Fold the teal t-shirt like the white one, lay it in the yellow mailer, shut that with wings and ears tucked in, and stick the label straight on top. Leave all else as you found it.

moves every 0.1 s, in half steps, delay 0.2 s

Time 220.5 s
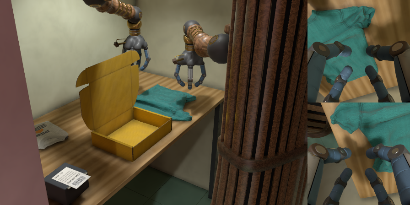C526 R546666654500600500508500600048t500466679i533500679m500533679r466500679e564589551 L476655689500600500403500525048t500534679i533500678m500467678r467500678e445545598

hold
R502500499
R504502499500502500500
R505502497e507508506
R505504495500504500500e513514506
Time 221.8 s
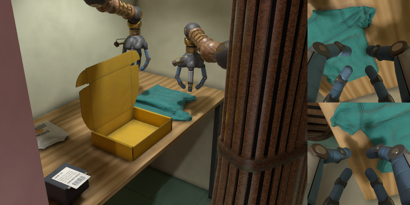C526 R547669652501600499516501599048t500466679i533500679m500533679r466500679e573597552 L476656689500600500403500525048t500534679i533500678m500467678r467500678e445545598

R512512495498510499500e540534519
R514512495499510498500e544534520
R514512495499510498500e546534523
R514512494496512499500e546534527
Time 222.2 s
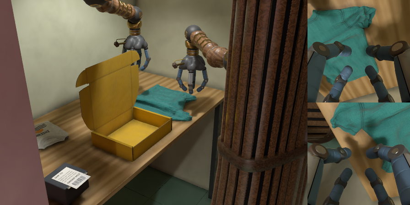C526 R549672651502600498523502597048t500466679i533500679m500533679r466500679e584605554 L476656689500600500403500525048t500534679i533500678m500467678r467500678e445545598

R516512496497512497500e549534532
R517510498497512497500e551534535
R519510499497510497500e552532537
R520508501497510497500e553530542
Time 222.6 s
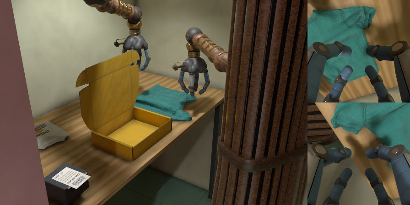C526 R552675650504600497531502595048t500466679i533500679m500533679r466500679e593611558 L476656689500600500403500525048t500534679i533500678m500467678r467500678e445545598

R519508505499510496500e554528546
R520508510499508496500e553528550
R521504514499504498500e553526556
R522502518e552522560
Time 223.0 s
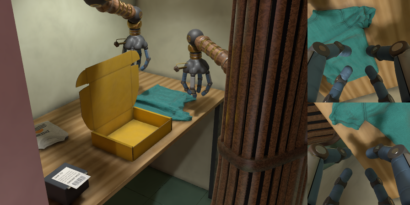C526 R556677651507600495539502592048t500466679i533500679m500533679r466500679e608619568 L476656689500600500403500525048t500534679i533500678m500467678r467500678e445545598

R521502522500498500500e551518562
R519500530500496500500e550516568
R518498534500492500500e549512572
R519496538499490502500e548510573
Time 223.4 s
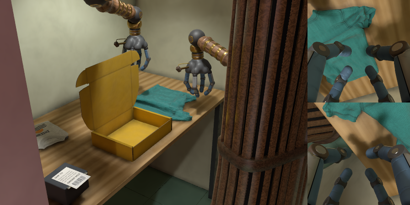C526 R560678656509599495539501592048t500466679i533500679m500533679r466500679e619623580 L476656689500600500403500525048t500534679i533500678m500467678r467500678e445545598

R518494540501486502500e548506573
R515492544501484504500
R513488545500484506500
R514486545501484504500
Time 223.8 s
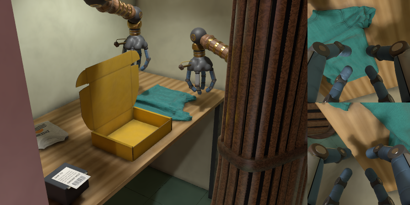C526 R562677664509600496533500595048t500466679i533500679m500533679r466500679e626624590 L476656689500600500403500525048t500534679i533500678m500467678r467500678e444545598

R511482542501482504500
R509480544501482504500
R507480541500482506500e536488572
R506478539500482506500e535484570
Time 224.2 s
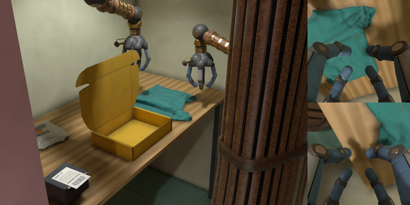C526 R564674675507600498518501598048t500466679i533500679m500533679r466500679e636623608 L476656689500600500403500525048t500534679i533500678m500467678r467500678e444545598

R504476536501484504500e529482568
R505476535501484502500e526480565
R504476532501486502500e522480562
R502474532499486504500e519478559
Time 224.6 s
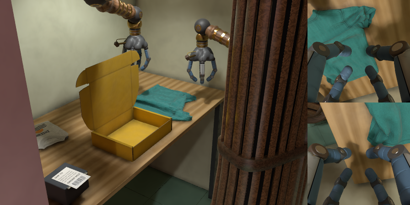C526 R565670683504600499507500600048t500466679i533500679m500533679r466500679e642620618 L476656689500600500403500525048t500534679i533500678m500467678r467500678e444545598

R501474527499486504500e516478556
R501476525501488502500e515478552
R500476523501490502500e512480547
R500476521499490502500e511478544
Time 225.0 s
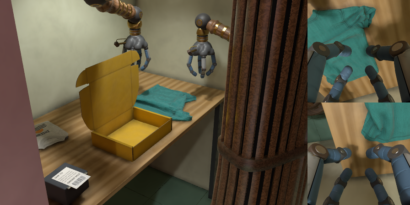C526 R565664691502600500495500600048t500466679i533500679m500533679r466500679e647615632 L476656689500600500403500525048t500534679i533500678m500467678r467500678e444545598

R500478516499490502500e510480540
R500482515499492502500e507482535
R499484512499492502500e504484530
R499484512499494502500e503484528
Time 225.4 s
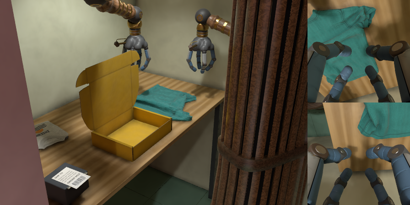C526 R565659695501600500487500599048t500466679i533500679m500533679r466500679e650612640 L476656689500600500403500525048t500534679i533500678m500467678r467500678e444545598

R500486508499496502500e502486523
R500488506500496500500e503488519
R501492502500496500500e502490517
R502496501
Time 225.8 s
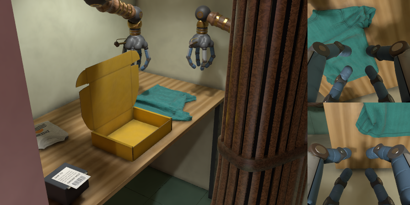C526 R564656698500600500483500599048t500466679i533500679m500533679r466500679e650609644 L476656689500600500403500525048t500534679i533500678m500467678r467500678e444545598

hold
hold
R493500504i501500500m500501500 L514498495500498500500
R485502508t500494500i507500500m500507500r494500500 L527498493500496500500
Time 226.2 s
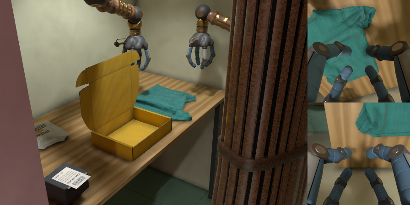C526 R564656698500600500482500598048t500466679i533500679m500533679r466500679e651609645 L476656689500600500403500525048t500534679i533500678m500467678r467500678e444545598

R480504511t500488500i512500500m500512500r488500500 L534500491500496500500
R478506513t500484500i516500500m500516500r483500500 L537500487500496500500
R477506515t500482500i518500500m500518500r482500500 L537500485502496501500
R475506514t500485500i516500500m500516500r484500500 L540500484500494500500
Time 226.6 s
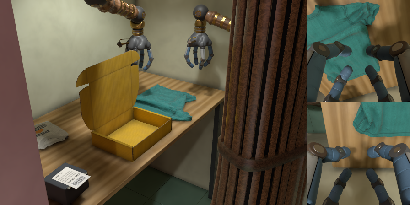C526 R561656701500600500482501598058t500461679i539500679m500539679r462500679e649607647 L481656688500600500403500523048t500534679i533500678m500467678r467500678e445546598

R475508516i511500500m500511500 L540502482500494500500
R475510516 L543504481500494500500e508504508
R475512516 L543506479500494500500
R473512515 L542504476500494500500
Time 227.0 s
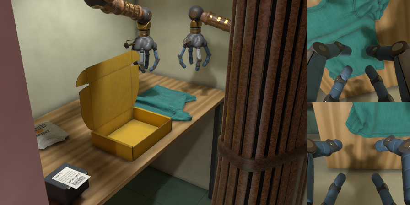C526 R556658704501600499482501598096t500441679i557500679m500557679r442500679e644605652 L489656685500600500402500519048t500534679i533500678m500467678r467500678e445547598

R475512516 L542506474500494500500
R475514514 L541506472500492500500
R477516515 L541508472500492500500
R477516515e480484519 L541508472501492498500
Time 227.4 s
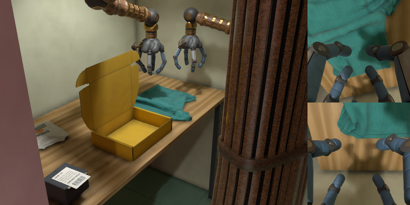C526 R549662709501600499482501598099t500440679i559500679m500559679r441500679e638602657 L499658680499600500401499513048t500534679i533500678m500467678r467500678e446549598

R480518511e481486517 L542512468501494498500e508512502
R481520509e480488513 L540516461500492500500
R482520505 L537520456500492500500
R481520501 L532522453500492500500
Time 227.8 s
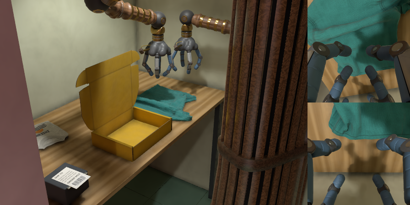C526 R544666712501600499482501598099t500440679i559500679m500559679r441500679e634599660 L508661673500600501400500508048t500534679i533500678m500467678r467500678e447552597

R477522494 L526526449498492499500
R474524489 L525528449498492499500
R473526484 L519528455500494500500
R472528482 L510530457500494500500
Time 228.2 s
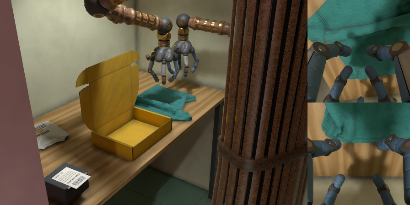C526 R539671712501600499482501598099t500440679i559500679m500559679r441500679e629599660 L514666663500600500400500501048t500534679i533500678m500467678r467500678e447557593

R472528480501500502500 L503530457500492500500
R475528479 L499532458500492500500e496518478
R479528480 L495532457500492500500e494516476
R480528482 L493534457500494500500
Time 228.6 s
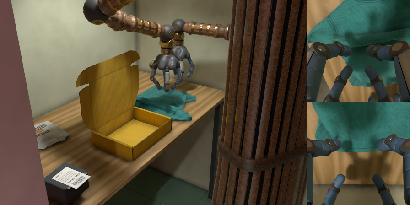C526 R534677709500600500482500598099t500440679i559500679m500559679r441500679e625599659 L516672655500600500400500496048t500534679i533500678m500467678r467500678e446561589

R485528486 L490534460500494500500
R487528486 L491536464500494500500
R492526490 L491536471500492500500
R494526490 L492534477500494500500
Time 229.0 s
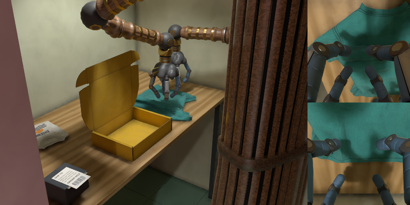C526 R529685705500600500482500598099t500440679i559500679m500559679r441500679e621600657 L514681645500600500400500490048t500534679i533500678m500467678r467500678e444566581

R496526491 L495532482500494500500
R496526493e486494505 L497532487500494500500
R498524493 L498532491499494502500
R499520496 L498532493499496502500
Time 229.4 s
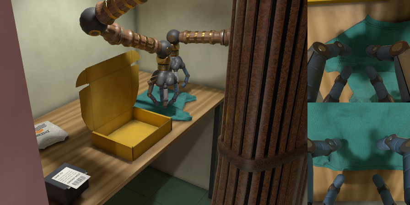C526 R527691703500600500482500598099t500440679i559500679m500559679r441500679e618600656 L512688641500600500401500485048t500534679i533500678m500467678r467500678e445571577

R499518496 L500530494500496500500
R501516496 L499524496
R501510496 L501514496
hold
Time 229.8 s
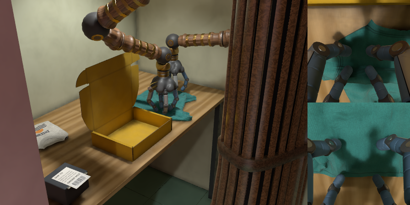C526 R526695703500600500482500598099t500440679i559500679m500559679r441500679e617600656 L511695640500600500402500482048t500534679i533500678m500467678r467500678e446574576

hold
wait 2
R502500499 L502500501
L502502501
R502500499 L502504499
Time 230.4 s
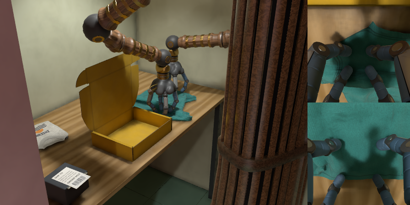C526 R526697703500600500482500598099t500440679i559500679m500559679r441500679e616600656 L511697640500600500402500482048t500534679i533500678m500467678r467500678e447575575

R502500499 L501504498
L501504498
R502500499 L502502499
L502502499
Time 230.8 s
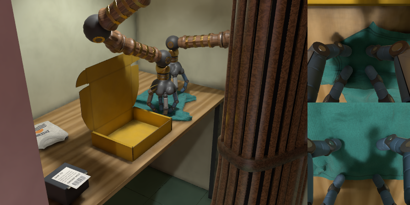C526 R526697703500600500482500598099t500440679i559500679m500559679r441500679e616600656 L511698640500600500402500482048t500534679i533500678m500467678r467500678e448575576

R502500499 L502502499
R502500499 L502502499
L502502499
R501500498 L501502498
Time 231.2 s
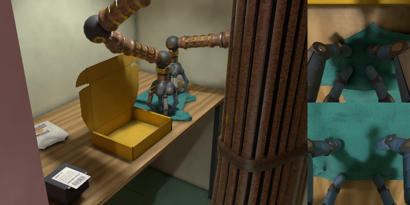C526 R526698703500600500482500598099t500440679i559500679m500559679r441500679e616600656 L511699640500600500402500482048t500534679i533500678m500467678r467500678e448576576

L501502498
R502500499 L502504499
L502504499
R502500499
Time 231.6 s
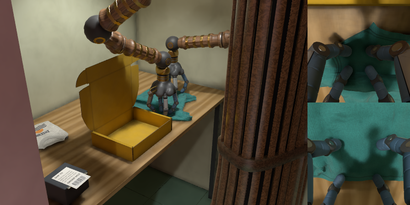C526 R526698703500600500482500598099t500440679i559500679m500559679r441500679e616600656 L511700640500600500402500482048t500534679i533500678m500467678r467500678e448576575

R502500499 L502500499
hold
hold
hold
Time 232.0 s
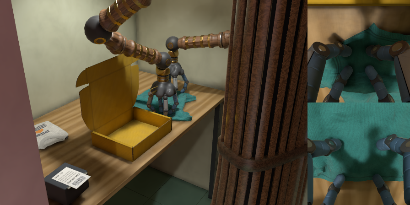C526 R526698703500600500482500598099t500440679i559500679m500559679r441500679e616600655 L511700640500600500402500482048t500534679i533500678m500467678r467500678e448577576

L500500500
R502500499 L500502500
R502502499 L502502499
L502502499
R502500499 Li501500501r499500501
R502500499 Lm500499501
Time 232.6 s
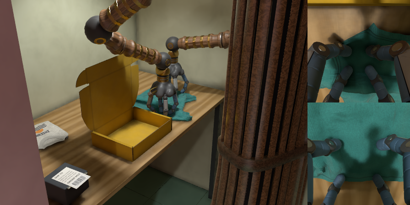C526 R526699703500600500482500598099t500440679i559500679m500559679r441500679e616600655 L511701640500600500402500482047t500534679i533500678m500467678r467500678e449577576

R502502499 L502504499
Lr498499501
Li502501501
R501500498 L502502499
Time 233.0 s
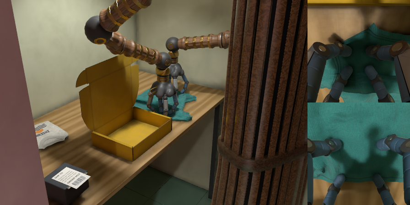C526 R526699703500600500482500598099t500440679i559500679m500559679r441500679e615600655 L511700640500600500402500482047t500534679i533500679m500467679r467500679e449577576

Lm501499501
R502500499
R504500499
R502502499 L502504499m500498501
R502502501 Lr497500501
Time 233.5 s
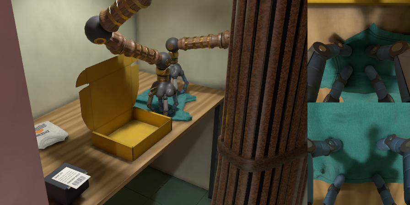C526 R526700703500600500482500598099t500440679i559500679m500559679r441500679e615600655 L511700640500600500402500482047t500534679i533500679m500467679r467500679e449577576

R503500503
R507500504 Li503500501
R507502506 L501502498t500501501
R507502506 Lm500497501
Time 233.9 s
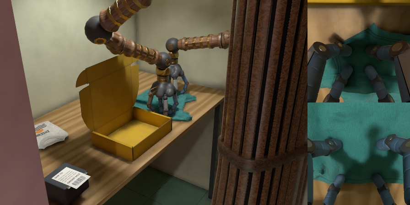C526 R526700703500600500482500598099t500440679i560500679m500559679r441500679e615600655 L511700640500600500402500482047t500534679i533500679m500467679r467500679e449577576

R509502507 L502504499i502500500m500497500
R510502509t500500499
R510502509m499502501
R510502509
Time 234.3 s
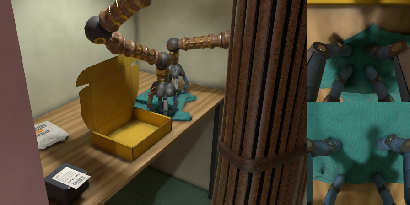C526 R527700705499600500481500598099t500440679i560500679m500559678r441500679e616600656 L511700640500600500402500482048t500534679i534500679m500466679r466500679e449577576

R510502509
R509504511
R509504511 Lt500501500i501499501m500499501
R512502510m499503501
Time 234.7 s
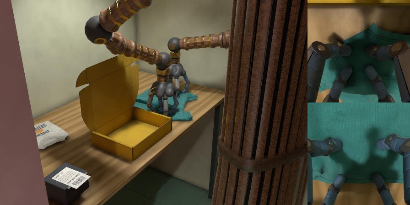C526 R529701707499600500481500598099t500440678i560500679m500559679r441500679e616600656 L511700640500600500402500482049t500534679i534500679m500465679r466500679e449577576

R512502510t500501501
R512504510 Lm500499501
R511504511m499504501
R511504511 Lm500500501
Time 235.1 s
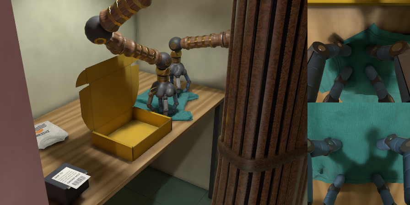C526 R530701709499600500481499598099t500440678i560500679m500559679r441500679e617599657 L511700640500600500402500482049t500534679i534500679m500466679r466500679e449577576

R509504511
R510504509 Lr498499500
R512504510 Lm500499500
R512502510m498504501
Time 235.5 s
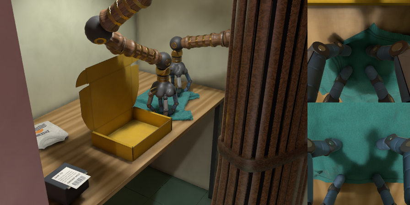C526 R532700711499600500481500598099t500440679i560500679m500559679r441500679e617599658 L511700640500600500402500482048t500534679i534500679m500466679r466500679e449577576

R510502509i500501500m498504500
R511504507t500500499
R511504507 Lr499500501
R509502507
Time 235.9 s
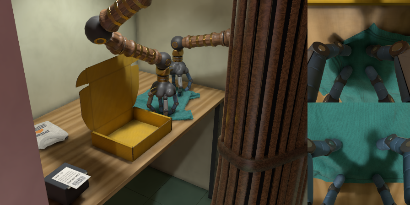C526 R533700714499600500481500598100t500440679i560500679m500560679r441500679e617598658 L511700640500600500402500482049t500534679i534500679m500466679r465500679e449577576

R507502504 Li501500501
R507502504m499502501 Lr499500501
R506502502 Lt500499500
Lt500499500m501500500
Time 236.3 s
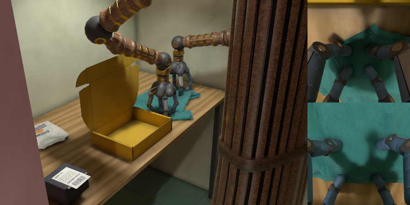C526 R534701715499600500481500598101t500440678i560500679m500561678r441500679e617598659 L511700640500600500402500482049t500534679i534500679m500466679r466500679e449577576

Rm499502501
Rt500501501
Rm499501501 Lt500501500
Lr499500500
hold
R504500499t500505500i496500500m500497500r504500500 L501500498
R504492499t500510500i490500500m500490500r510500500 L501492498
R505484497t500513500i488500500m500487500r512500500 L502482499i501500500
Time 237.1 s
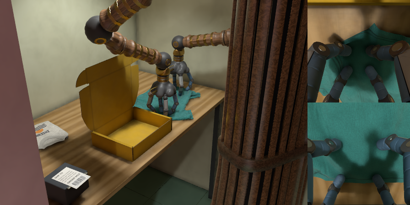C526 R535700715499600500482500598100t500441679i559500679m500560679r441500679e618598659 L511700640500600500402500482048t500534679i534500679m500466679r466500679e449577576

R503476497t500514500i488500500m500487500r512500500 L502474499r501500500
R503472497t500514500i488500500m500487500r512500500 L505470497i499500499m499500500
R505470495t500514500i488500500m500487500r512500500 L505470497
R505470495t500507500i488500500m500487500r512500500 L506470500
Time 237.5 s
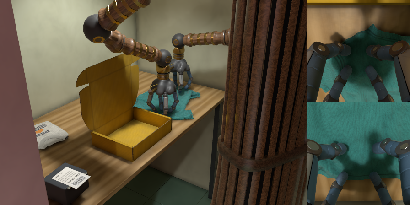C526 R535696715500600500482500598069t500457680i546500679m500546679r455500679e620598659 L511696640500600500402500482048t500534679i534500679m500466679r466500679e447575575

R507472496t500505500i495500500m500494500r506500500 L506472500
R509474496501500498500i494500500m500495500r505500500 L509474498
R512474495t500508497i491500496m500490496r509500496 L513476497500498500500
R515474492t500501500i497500500m500498500r502500500 L520474495
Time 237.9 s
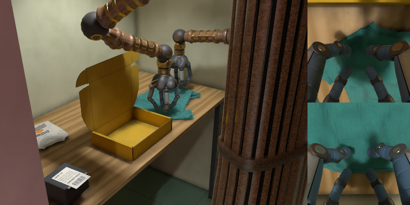C526 R536690715500600500482500598049t500466680i536500679m500535679r465500679e623599658 L513690640500600500402500482048t500534679i534500679m500466679r466500679e445572575

R522474487 L529474493
R528476483t500497501m500503501e526506495 L535476493
R532478480e529508493 L540478490
R534480480 L542482489
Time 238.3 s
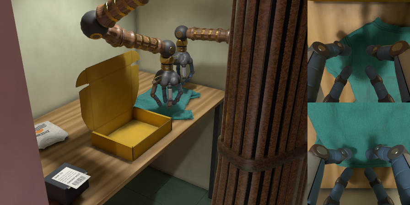C526 R539685713500600501482499598044t500468679i532500679m500532679r468500679e627601657 L517685639500600500402500481048t500534679i534500679m500466679r466500679e445572576

R534486480 L542488491
R534490480 L539492492
R532494482 L539496494
R530498481 L537500494
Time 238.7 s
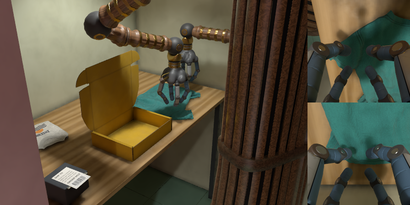C526 R547682709500600501481499598045t500467679i533500679m500532679r467500679e634604653 L526682637500600500402500481048t500534679i534500679m500466679r466500679e448573579

R529502485 L535502495
R528504487 L532502496
R528506487 L530506496
R527508487 L530508498
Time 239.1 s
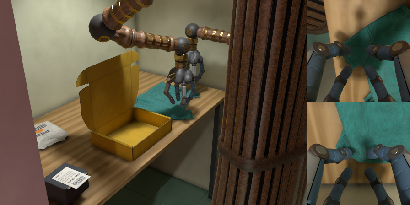C526 R554682705500600500481500598045t500467679i533500679m500532679r467500679e641609646 L534682636500600500402500481048t500534679i534500679m500466679r466500679e452577582

R524508488 L528508497
R523508492e512502495 L526508497
R519510491 L521510498
R515508492 L517508498
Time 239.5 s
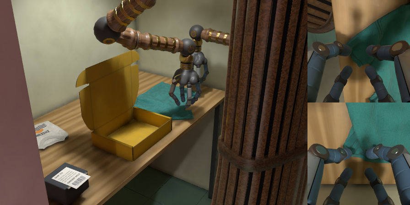C526 R559684703500600500481500598046t500467679i533500679m500532679r467500679e644611642 L540684636500600500402500481048t500534679i534500679m500466679r466500679e457580584

R508504494 L511504499
hold
hold
hold
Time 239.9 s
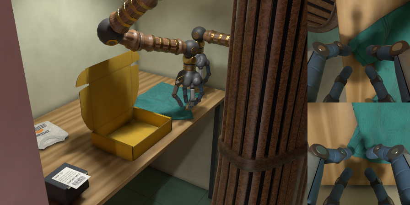C526 R561685702500600500481500598046t500467679i533500679m500532679r467500679e645612640 L543685636500600500402500481048t500534679i534500679m500466679r466500679e458581585

hold
hold
L499500498
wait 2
R501504496t500502500i499500500r501500500 L499504498
R503510497t500507500i493500500m500494500r507500500 L498510499
R504514495t500512500i488500500m500489500r512500500 L498514499e502498507
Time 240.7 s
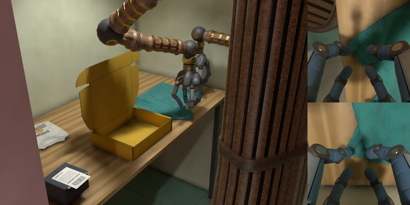C526 R561685702500600500482500598045t500467679i533500679m500532679r467500679e645612640 L542686636500600500402500481048t500534679i534500679m500466679r466500679e458581585

R502516494t500503499i496500499m500497499r504500499 L498516499e503500505
R502518494t500511495i484500492m500485493r516500492 L496518501
R502520492t500503500i496500500m500497500r504500500 L496520501
R502522492i498500502m500499502r502500502 L496520501
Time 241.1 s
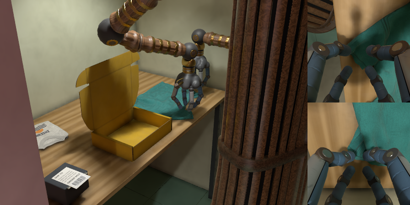C526 R561689702500600500482500598028t500476678i523500677m500524677r477500677e645612639 L542689636500600500402500481048t500534679i534500679m500466679r466500679e459582585

R502522492m500502504 L496520499
R502520494t500505498i493500497m500493497r507500497 L496520499
R502520494500500500500t500499500i499500500m500498500r501500500 L496520501
R502520494t500499500i501500500r499500500 L496520501
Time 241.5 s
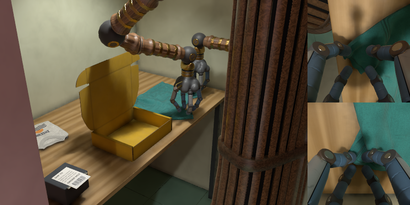C526 R561694701500600500481500598021t500480679i520500679m500521679r480500679e644613637 L541694637500600500402500481048t500534679i534500679m500466679r466500679e460583585

R502518494 L496518499
R502514494 L496514499
R502512494 L498510499
R501506496 L500506500
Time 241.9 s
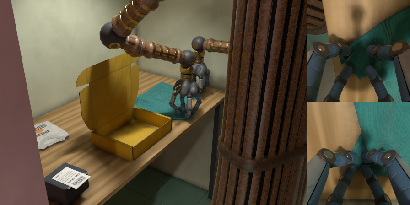C526 R562699700500600500481500598021t500479678i520500679m500520679r480500679e643614636 L540698637500600500402500481048t500534679i534500679m500466679r466500679e461585584

hold
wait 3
R501500498 L501500498
L501502498
R501500498
